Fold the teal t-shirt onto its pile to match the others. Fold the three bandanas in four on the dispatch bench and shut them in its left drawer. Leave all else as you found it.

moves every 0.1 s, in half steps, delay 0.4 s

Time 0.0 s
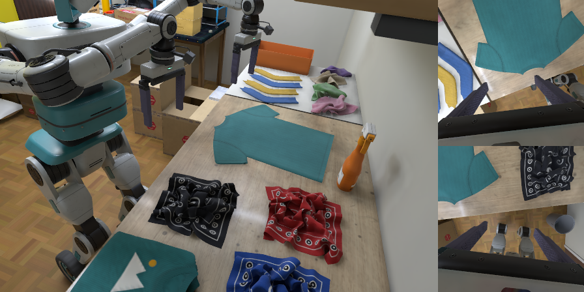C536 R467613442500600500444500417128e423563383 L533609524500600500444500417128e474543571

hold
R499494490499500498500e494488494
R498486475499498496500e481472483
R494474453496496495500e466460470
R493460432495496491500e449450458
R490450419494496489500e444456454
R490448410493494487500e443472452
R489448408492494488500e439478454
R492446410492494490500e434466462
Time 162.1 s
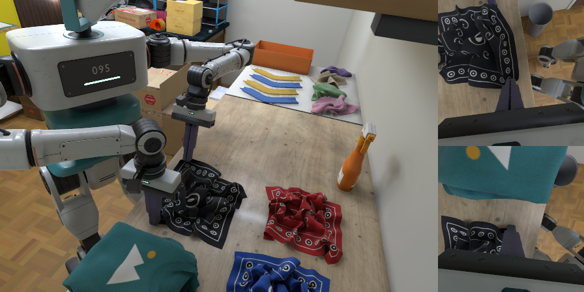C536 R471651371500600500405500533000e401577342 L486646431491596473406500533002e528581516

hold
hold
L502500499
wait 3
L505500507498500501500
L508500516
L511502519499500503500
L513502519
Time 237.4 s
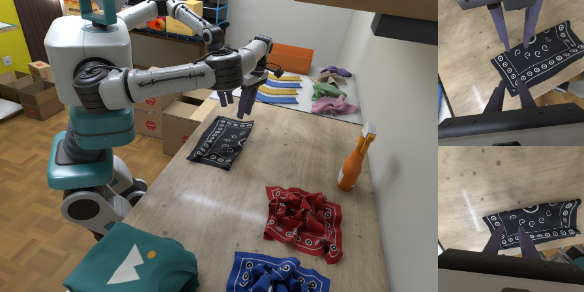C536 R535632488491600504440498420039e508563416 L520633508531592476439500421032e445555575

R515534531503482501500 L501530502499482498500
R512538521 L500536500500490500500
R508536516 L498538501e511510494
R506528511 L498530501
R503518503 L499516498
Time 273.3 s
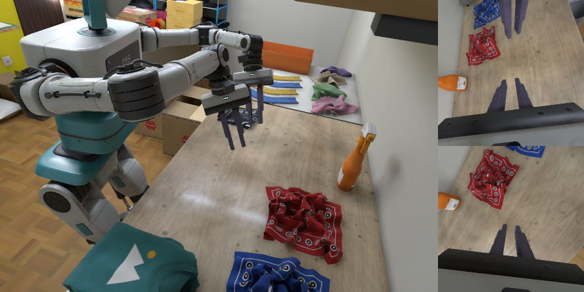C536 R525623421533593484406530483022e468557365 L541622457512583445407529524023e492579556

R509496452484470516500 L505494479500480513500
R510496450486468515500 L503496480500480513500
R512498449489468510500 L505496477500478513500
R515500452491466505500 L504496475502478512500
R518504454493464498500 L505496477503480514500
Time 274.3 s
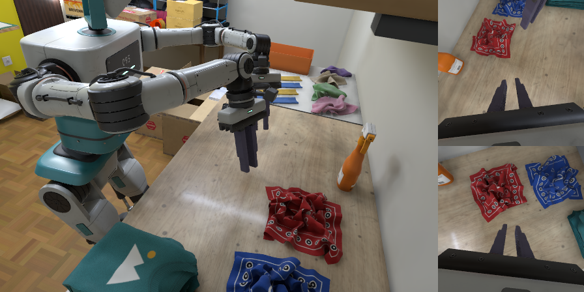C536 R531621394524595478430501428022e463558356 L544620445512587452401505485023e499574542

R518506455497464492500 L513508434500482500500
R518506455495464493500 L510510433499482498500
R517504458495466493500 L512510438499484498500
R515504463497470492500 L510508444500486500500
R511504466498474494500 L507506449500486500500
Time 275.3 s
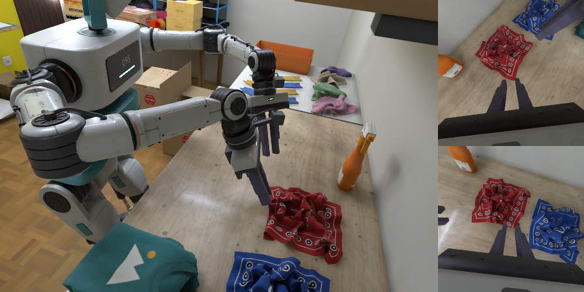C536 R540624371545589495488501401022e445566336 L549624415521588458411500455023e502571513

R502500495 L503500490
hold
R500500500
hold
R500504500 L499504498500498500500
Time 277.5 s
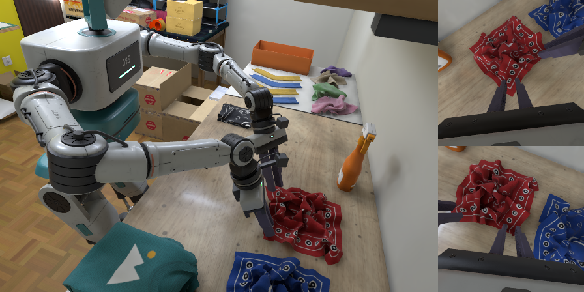C536 R546649368544590496492500400022e450576338 L555645404530588462423499437023e499581495

R542500487
R543498489
R539488491500498500500
R531478491500496500500
R517464494499494498500
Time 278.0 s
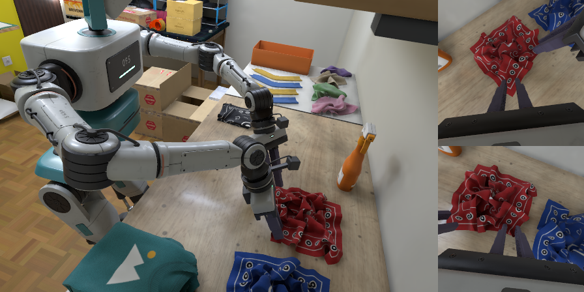C536 R553649367543590496491500400022e454577341 L555645404530588463423499437023e499581495

R506456498499492498500
R489466500500490500500
R473484501500486500500
R463492504500484500500
R460494506500484500500
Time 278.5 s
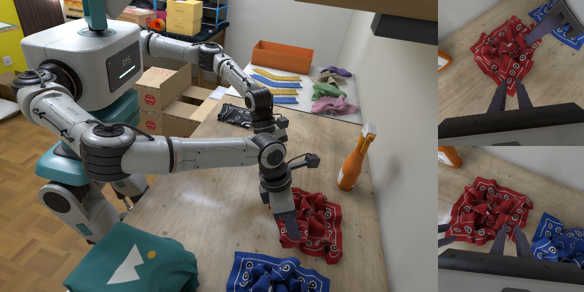C536 R560643365543590498495500400022e459576347 L555645404530588463423499437023e499581495

R462496507500484500500
R466498506500484500500
R473498503500488500500
R482498502501494502500
R490500501
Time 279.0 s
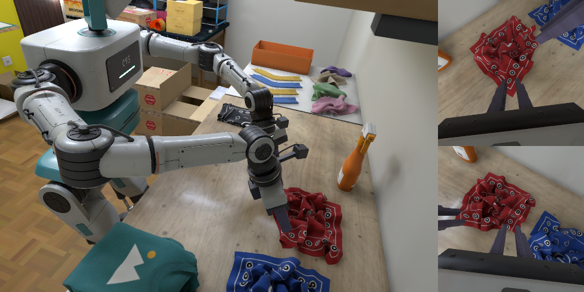C536 R552639365543590503508500400022e453574341 L555645404530588462422499437023e499581495

R496502501500498500500
hold
hold
L500502500
L501516502
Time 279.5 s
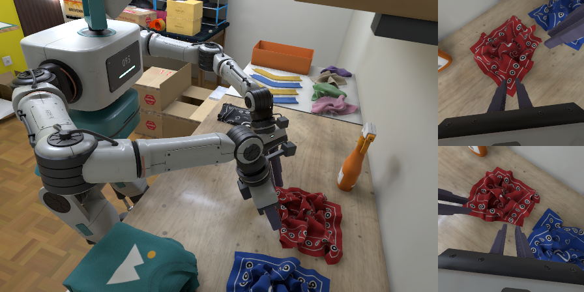C536 R547639366543590507516500401022e447574337 L555645404530588462423499437023e499581495

L503524501
L503514501
L500500500
hold
L500500500
L500504500
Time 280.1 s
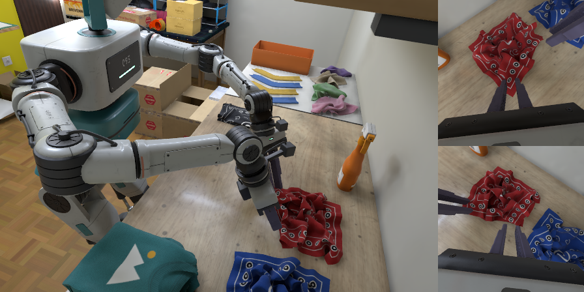C536 R547639366543590507516500401022e447575336 L555648404530588463423499437023e499583495

L500506500
hold
L500504500
hold
hold
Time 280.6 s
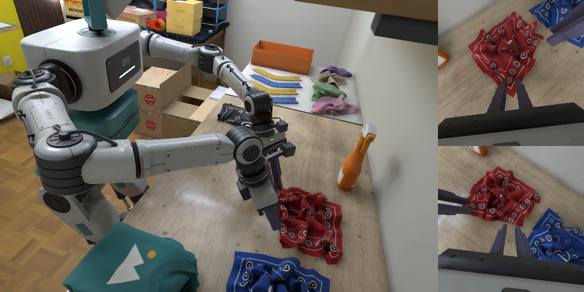C536 R547639366543590507516500401022e447575336 L555648404530588463423499437023e499583495

hold
L500500500500500500491
hold
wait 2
L500500500500500500493
hold
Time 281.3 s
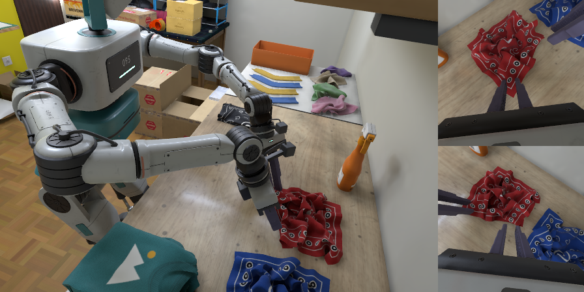C536 R547639366543590507516500401022e447575336 L555649404530588462423499437023e499583495

L500500500500500500497
hold
hold
L500502500
L500504500
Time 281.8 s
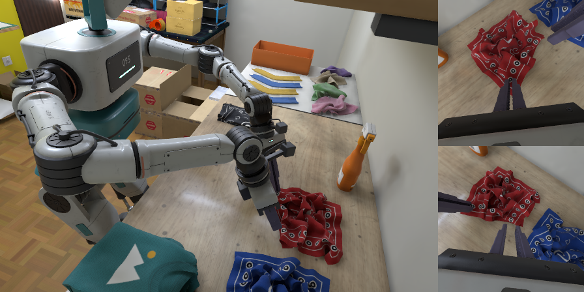C536 R547639366543590507516500401022e447575336 L555649404530588463423499437000e499584495

L500504500
hold
L500502500
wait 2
L500494500
L500488500
L502488499
hold
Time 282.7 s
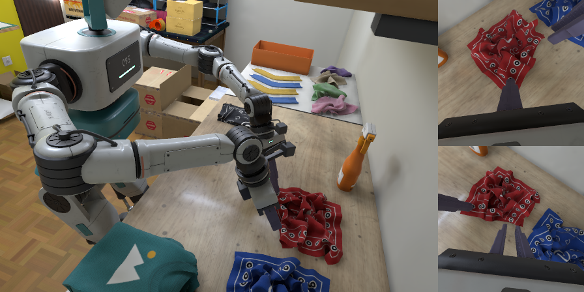C536 R547639366543590507516500401022e447575336 L555650404530588462423499437000e499584495

hold
hold
L500500500500500500526
hold
hold
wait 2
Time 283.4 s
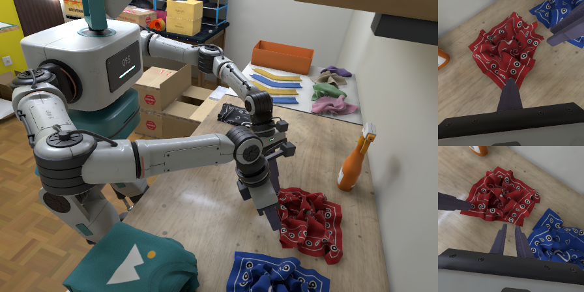C536 R547639366543590507516500401022e447575336 L555648404530588463423499437000e499583495

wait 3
L500504500
L502510499
L504514499
L501512497
hold
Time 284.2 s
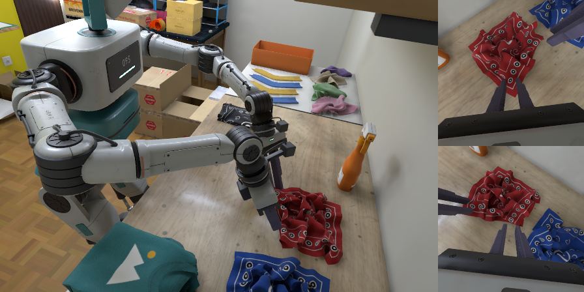C536 R547639366543590507516500401022e447575336 L555648404530588463423499437026e499583495

hold
hold
hold
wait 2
L498508501
hold
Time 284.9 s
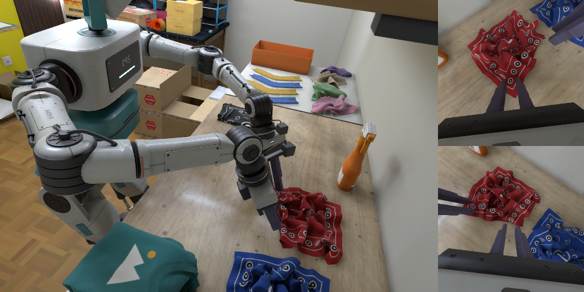C536 R547639366543590507516500401022e447575336 L556650404530588462423500437026e499584494

hold
hold
L498506501501500502491
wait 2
L498508501
L498508501500500500492
hold
L500508500501500502496
hold
L498508501503500501497
hold
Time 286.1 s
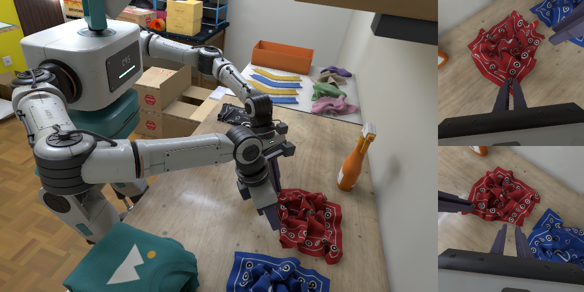C536 R547639366543590507516500401022e447575336 L555650404530587462423499437009e499584495

hold
L498508501500500500500
hold
hold
hold
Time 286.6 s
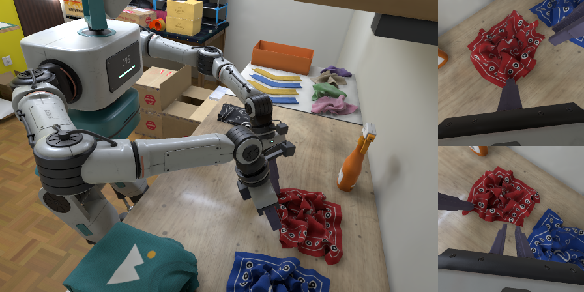C536 R547639366543590507516500401022e447575336 L556650403530588462423500437000e499584494

hold
L500492500
L498484501
L500476500
L500476500
L500482500
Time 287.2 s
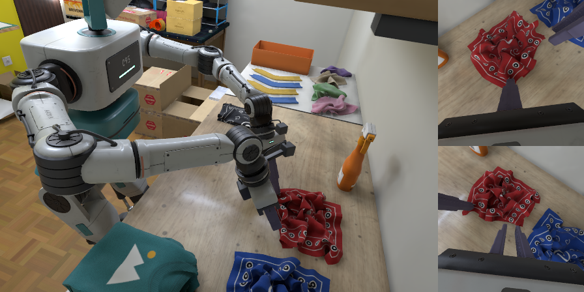C536 R547639366543590507516500401022e447575336 L555650404531587462423500437000e499584495

hold
hold
hold
L500502500501498502540
L501502502503496503540
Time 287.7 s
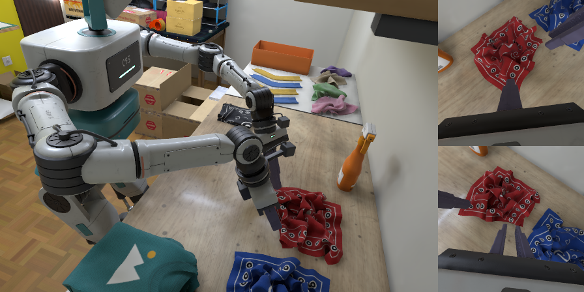C536 R547639366543590507516500401022e447575336 L555644403530588463423500437000e499582495

L498502501503494503540
L496500501506494504540
L497502503506492506530
L497502503506492506500
L497502503506490506500
L497502503506490506500
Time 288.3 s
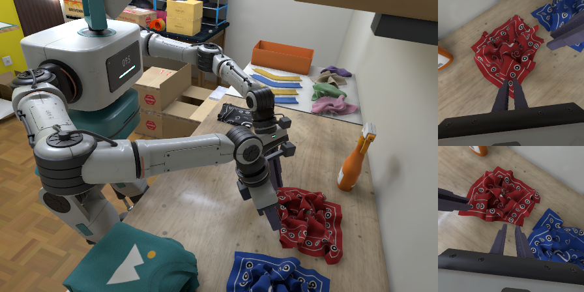C536 R547639366543590507516500401022e447575336 L555645404529589466425499434034e498581492

L497502503506492506500
L497502503506492506500
L497504503506490506500
L497506503506492506500
L497512503506494504500
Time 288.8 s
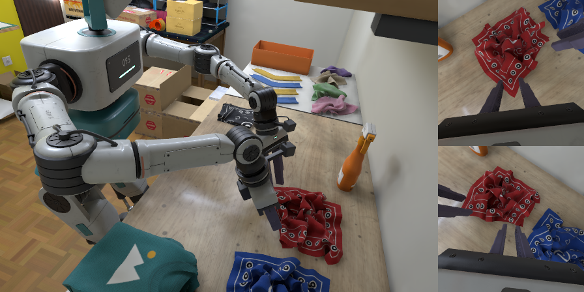C536 R547639366543590507516500401022e447575336 L554645405526593473431499428042e496581487

L498514501
L500516500
L500514500
L500508500
hold
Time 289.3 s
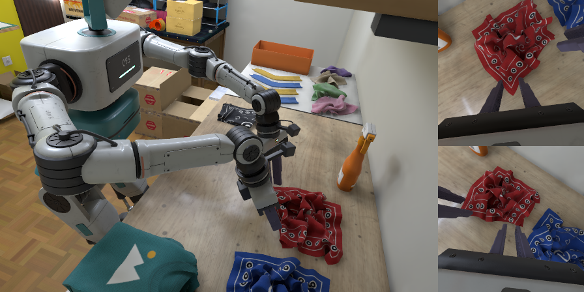C536 R547639366543590507516500401022e447575336 L553647405523595480436499423042e492581479

hold
L500502500
L500504500
hold
L500502500
L500504500
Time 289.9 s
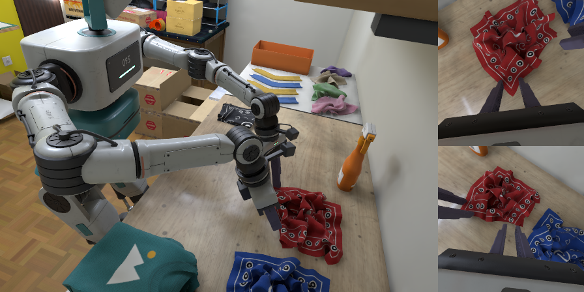C536 R547639366543590507516500401022e447575336 L553650405523595480436500423042e491582478

hold
L500506500
hold
hold
hold
L500506500501500502491
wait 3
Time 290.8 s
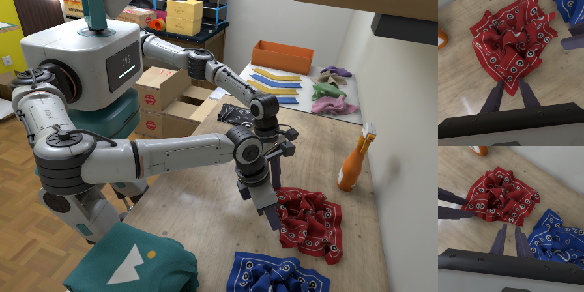C536 R547639366543590507516500401022e447575336 L553650405524595480436500423042e491583478

L500506500500500500491
hold
L500506500500500500491
hold
L498508501499500503493
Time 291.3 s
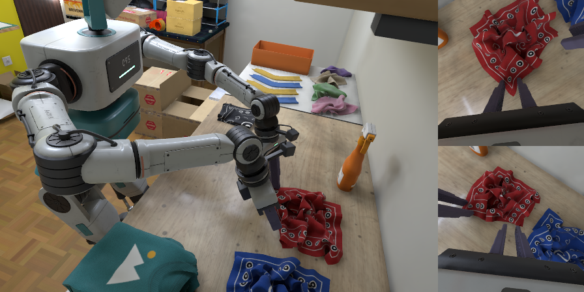C536 R547639366543590507516500401022e447575336 L553650406523595480436500423025e491583477

hold
L500508500501500502496
hold
L500508500500500500497
hold
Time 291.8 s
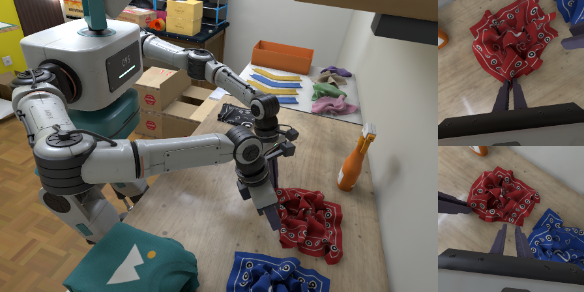C536 R547639366543590507516500401022e447575336 L554650406523595480436500423010e491583478

hold
hold
hold
hold
hold
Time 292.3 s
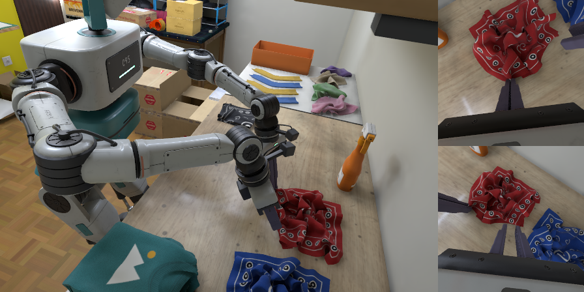C536 R547639366543590507516500401022e447575336 L553650405523595480436500423002e491583478

hold
L499498504500502500500
L495494510500506500500
L493488517499512498500
R500498500 L490482525497514499500
L484482533498514501500
L480486541500516500500
L480488545500516500500
L479490548501516502500
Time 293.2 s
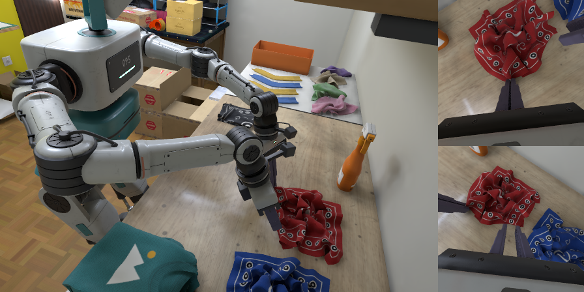C536 R547639366543590507516500401022e447575336 L553649407523595479432500427002e494582484

L477492550501516502500
L477494550501514502500e511494566
L477494550501514502500e505494562
L479494550501516502500e501494563
L480496545500514500500
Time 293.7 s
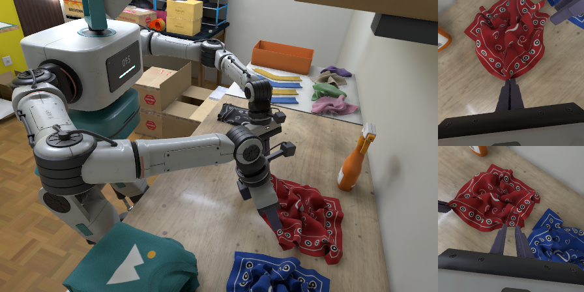C536 R547639366543590507516500401022e447575336 L548645418521595475422500437002e501580503

L481496543500512500500
L484496533501510502500
L491498522501508502500
L495500510
hold
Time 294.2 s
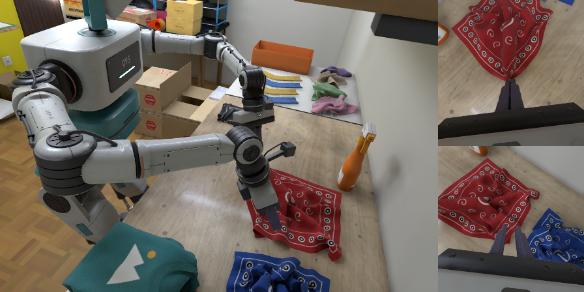C536 R547639366543590507516500401022e447575336 L542643432517594472415500448002e502579521

hold
hold
hold
hold
R498502501501504502518
R498504501501508502500
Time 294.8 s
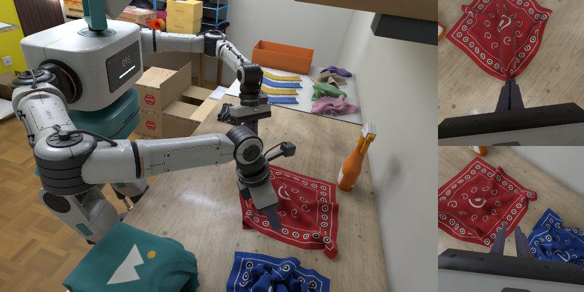C536 R547639366543590507516500401022e447575336 L539643437515595471412500453002e502579527

R497506503501512502500
R495506504499514504500
R493508505500516506500
R496508506500518506500
R493508505500518506500
R493508505499518504500
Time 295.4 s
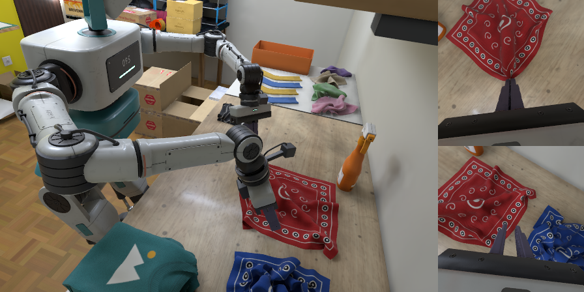C536 R546640366542591504509501400026e448575337 L540643437515595471412500453002e502579526

R495514504499518504500
R495518504500518506500
R495522504501518504500
R497524503501516502500
R497524503501512502500
